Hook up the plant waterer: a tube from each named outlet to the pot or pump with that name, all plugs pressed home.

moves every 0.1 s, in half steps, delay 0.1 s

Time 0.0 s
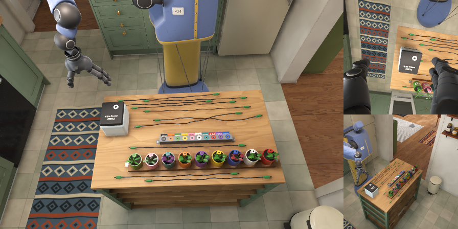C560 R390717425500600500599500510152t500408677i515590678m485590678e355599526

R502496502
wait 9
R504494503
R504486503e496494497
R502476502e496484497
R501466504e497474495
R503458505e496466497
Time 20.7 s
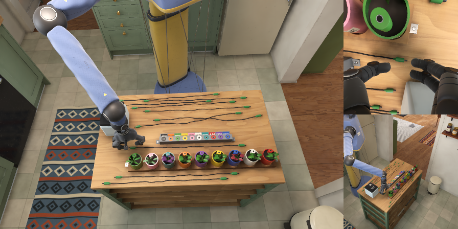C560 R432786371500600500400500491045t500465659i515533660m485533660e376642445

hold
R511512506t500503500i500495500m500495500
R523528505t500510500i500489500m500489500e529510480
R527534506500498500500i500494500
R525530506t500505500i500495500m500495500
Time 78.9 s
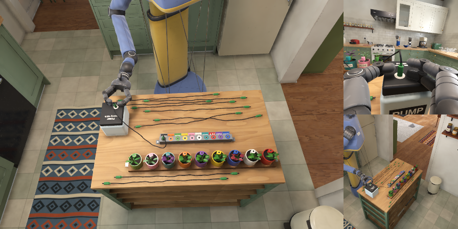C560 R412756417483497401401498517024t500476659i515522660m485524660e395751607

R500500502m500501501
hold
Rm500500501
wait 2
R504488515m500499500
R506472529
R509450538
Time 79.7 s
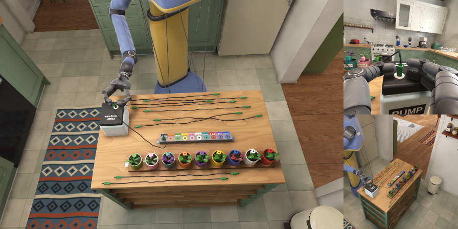C560 R412754419483497401401498517024t500476659i515522660m485524661e395750610

R510436542m500499500
R511434554m500499500
R513434562t500495500i500505501m500504500e488462555
R511436550t500487501i500513502m500512501e484468540
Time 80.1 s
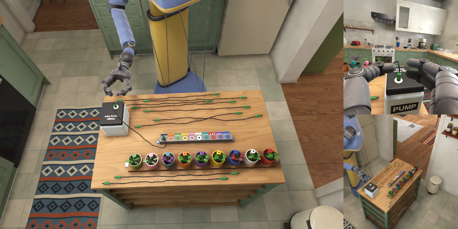C560 R413741430483497401401498517023t500476659i515522660m485523660e394743621

R506442527t500485507i500521514m500520513
R505452511t500482516i500518516m500518516
R504466503t500488514
R504482499i500504505m500505505
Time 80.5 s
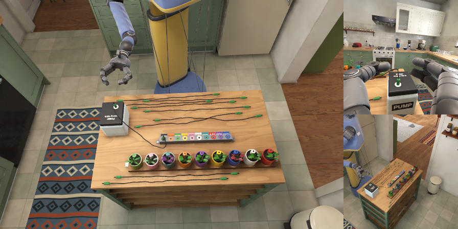C560 R414730436483497401401499517062t500458670i515543674m485543674e392741624

R502494498
hold
hold
Rt500499500
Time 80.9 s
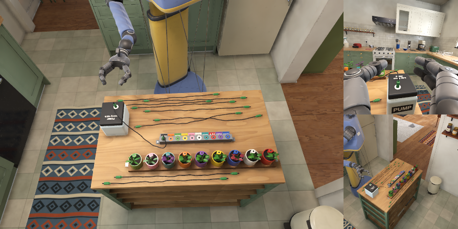C560 R414729435483497401401499517069t500454675i515545676m485546676e392741624

hold
hold
R502500500
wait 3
B501503499
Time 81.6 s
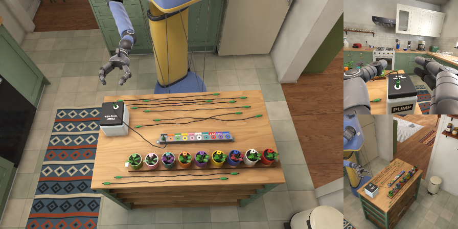C560 R414729435483497401401499517069t500453675i515545676m485546676e392741624

B504511496
B508522491
B513533486
B517543482
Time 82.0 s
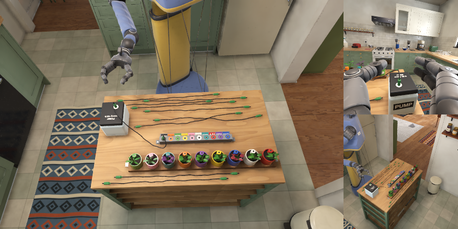C560 R419729439481497402402499519069t500453675i515545676m485546676e403741628

B520551480
B522556477
B523558476
B523558476
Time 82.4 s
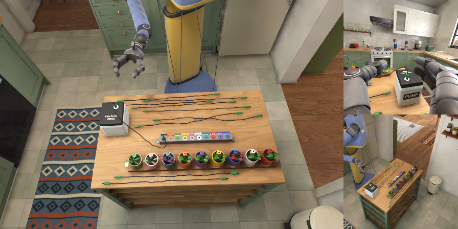C560 R434728449474497403403498526069t500453675i515545676m485546676e429741639

B522556478
B519550480
B516543482
B513533486
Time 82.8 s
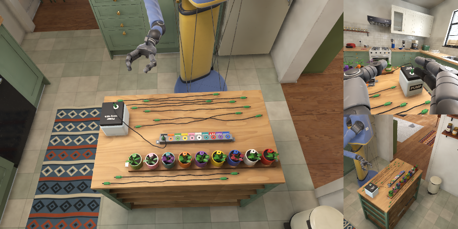C560 R448729458468497405405498532069t500453675i515545676m485546676e455740647

B509522491
B504510496
hold
hold
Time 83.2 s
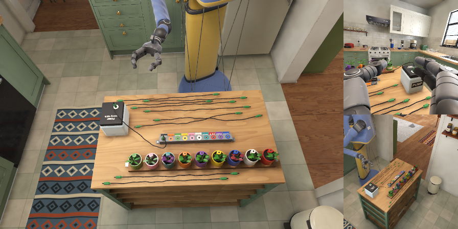C560 R452729459466497406406498534069t500453675i515545676m485546676e462740648

hold
hold
hold
hold
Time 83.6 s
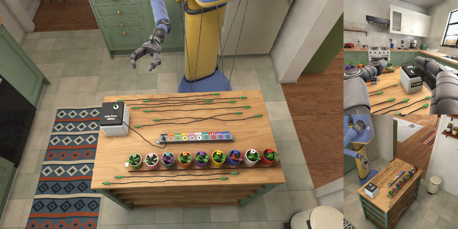C560 R452729460467497406406498533069t500453675i515545676m485546676e462741649

hold
R500500498
hold
R504498501t500502496i500498496m500497496
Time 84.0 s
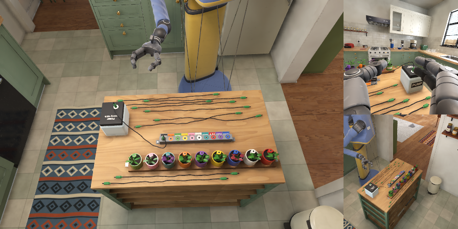C560 R451729459467497406406499533069t500453675i515545676m485546676e462741649

R505498519495494503500t500507491i500489484m500489484
R509498540491486505500t500511485i500488484m500488484
R526496556493474509500t500511487i500489488m500489488e485422577
R548492561498466516500t500508492i500490496m500490496e481410580
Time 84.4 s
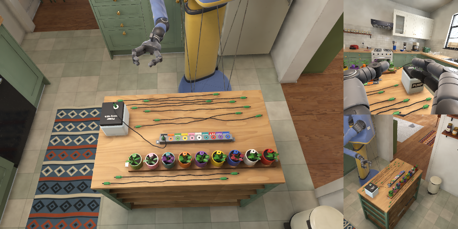C560 R454729467477492403403496523046t500464662i515533661m485533661e460730659

R572506532501460524500i500494499m500489499
R591528485502456531500t500503499i500495500m500495500
R600542453499456532500t500504500i500495500m500495500
R603542446497456532500t500506500
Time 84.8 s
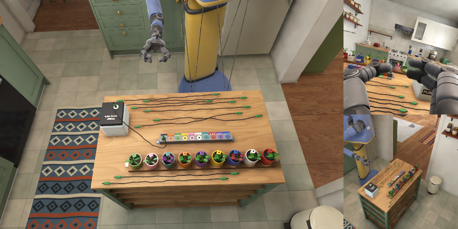C560 R473733467508491401403476494033t500470658i515526660m485524660e446720659

R605540446496456532500t500503500i500499500m500499500
R604536450494458531500t500509497i500495498m500495498
R608534449492458529500t500503500i500499500m500499500e412508380
R606534448490458529500t500506498i500493498m500494498e416508369
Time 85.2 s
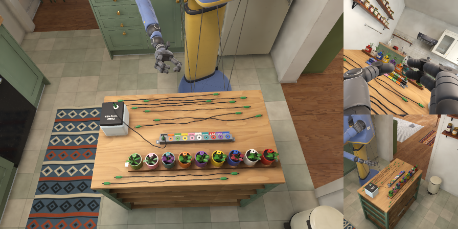C560 R496742456540491409417454468021t500477657i515521659m485521659e428723637

R605534446486460528500t500498502i500501501m500502501e427512360
R607532444484460528500t500499501m500502501
R609532445480460527500
R607530446478460527500
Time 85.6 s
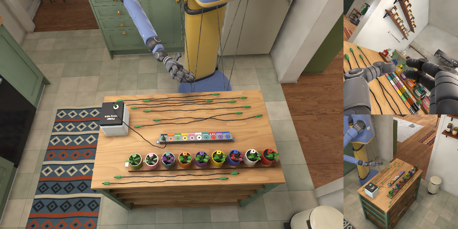C560 R519750445566490425440434455022t500476658i515522660m485522660e416727607

R600526452476462525500
R593520457477464523500
R586518462477466521500
R580516465475468519500
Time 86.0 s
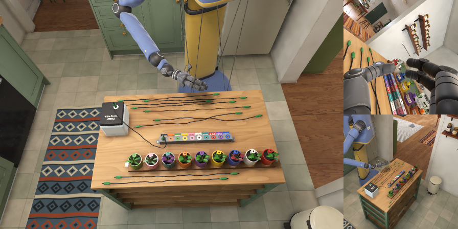C560 R540755436584491447463418456023t500476658i515522660m485522660e413730576

R573514468475470517500e507504380
R571512472477472517500e514504389
R566508473476474515500e513498391
R564508475476476515500
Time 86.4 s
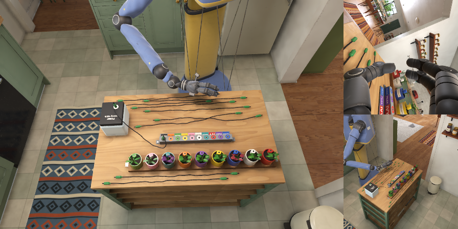C560 R556759430594492467481408467023t500476658i515522660m485522660e416732551

R564510477476476515500
R562508478476476515500
R557508480475476517500
R555508482473476516500
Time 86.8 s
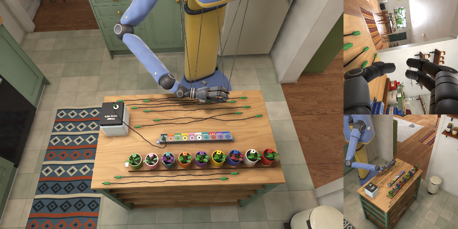C560 R571762425599499487497401485023t500476658i515522660m485522660e421730529

R555506482474476514500
R553506483476476515500
R551508485473476516500
R550508487471478518500
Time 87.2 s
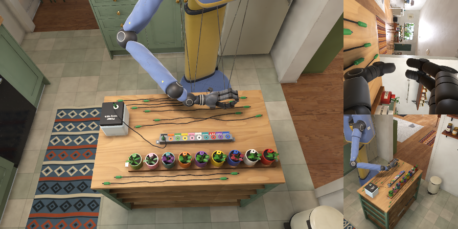C560 R581765422600506502506400503023t500476658i515522660m485522660e429726508

R548508487473478518500
R546510488473476518500
R544510490471474520500
R544510490469474522500
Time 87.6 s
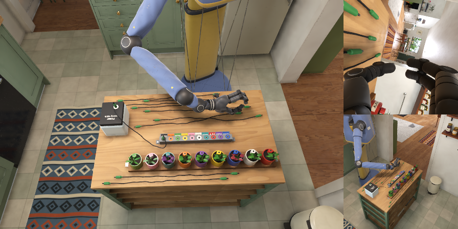C560 R591768419596521516516405527023t500476658i515522660m485522660e438719490

R544510490469474522500
R544510492466472524500
R541512494464470525500
R537512493464468527500
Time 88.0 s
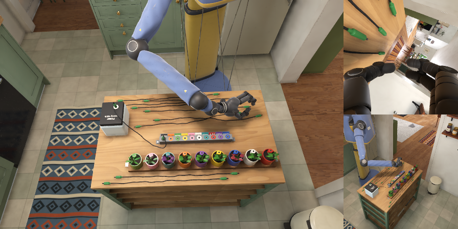C560 R600772417587542527522419553023t500476658i515522660m485522660e450711473

R537514495464466529500
R535514495461464531500
R536516501459458533500
R534518501455454536500
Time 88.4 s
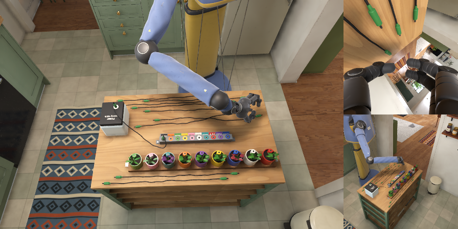C560 R607777416567567533518443580023t500476658i515522660m485522660e466700457

R530520502454454538500
R526520504456454540500
R524520503456454542500
R522522503458454542500e616446452
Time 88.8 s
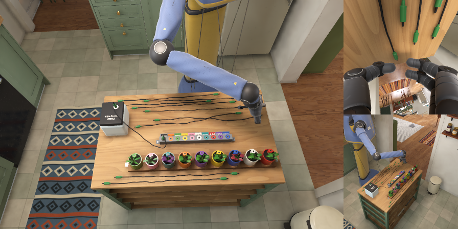C560 R611783415534591523498476597023t500476658i515522660m485522660e488688444

R515526506462464541500e611440457
R513526508466474540500e606432463
R507522507475484531500e589438472
R505516507483492520500e567452481
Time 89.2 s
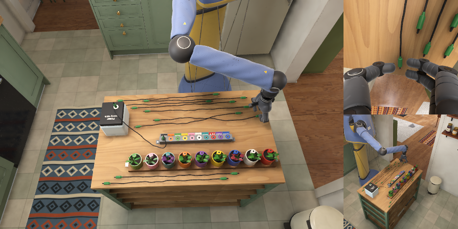C560 R613789415505600504480497598023t500476658i515522660m485522660e508674436

R503508507490496511500e538474491
hold
R501498504
hold
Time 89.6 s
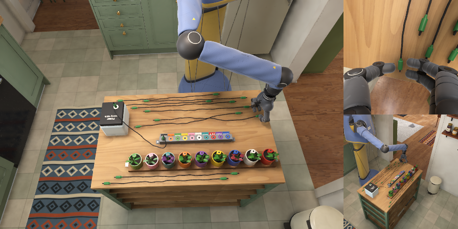C560 R613790415500600500478500598023t500476658i515522660m485522660e513671435

hold
hold
R501496506
R501496508
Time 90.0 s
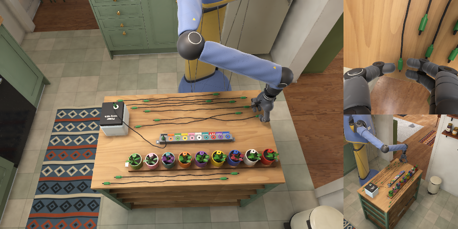C560 R613790415500600500478500598023t500476658i515522660m485522660e513671435

hold
hold
R498510500
R496524499500502500500
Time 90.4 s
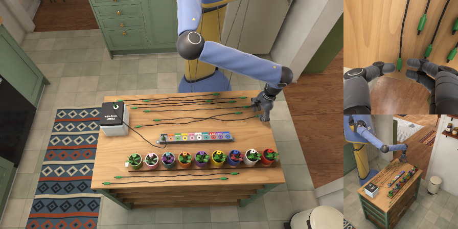C560 R612792415500600500479500598023t500476658i515522660m485522660e513671435

R496528501
R500522502
R502514502
R502506502
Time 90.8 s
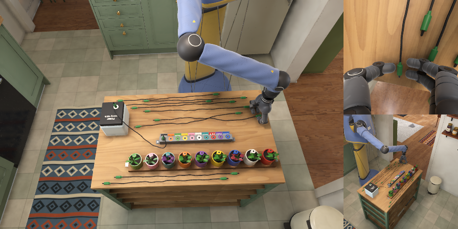C560 R612797415500600500479500598023t500476658i515522660m485522660e513674436

R500502502
hold
Rt500505500i500495500m500495500
hold
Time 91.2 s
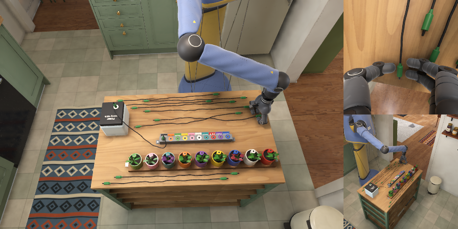C560 R612798415500600500479500598022t500477658i515522660m485522660e513675436

Rt500505500i500495500m500495500
Rt500503500i500495500m500495500
Rt500503500i500495500m500495500
Rt500503500i500495500m500495500
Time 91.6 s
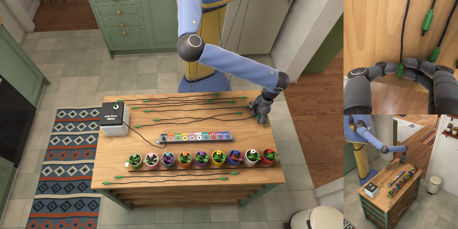C560 R612798415500600500479500598010t500482658i515515660m485515660e513675436

Rt500500501i500495500m500495500
Rt500498500i500495500m500501500
Ri500495500
Ri500495500
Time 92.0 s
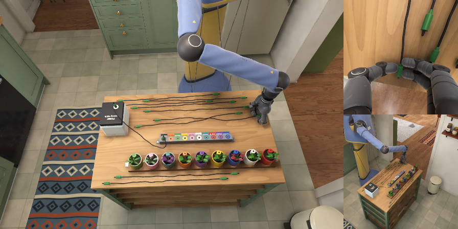C560 R612797415500600500479500598008t500481659i515510660m485514660e513675436

Ri500494500
Ri500494500
Rt500506498i500497498m500496498
Rt500515492i500491493m500489494
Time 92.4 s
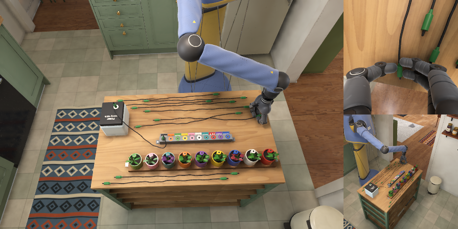C560 R612797415500600500479500598007t500481659i515506661m485515660e513675436

Rt500523486i500484488m500482490
Rt500523485i500481487m500481489
Rt500522486m500481489
R501500504m500481489
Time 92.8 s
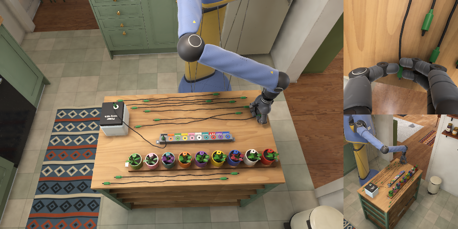C560 R612798415500600500479500598002t500485658i515506660m485513659e513675436

R501502504t500522485i500481487
hold
hold
R501478504496500497500
R499450504493498493500
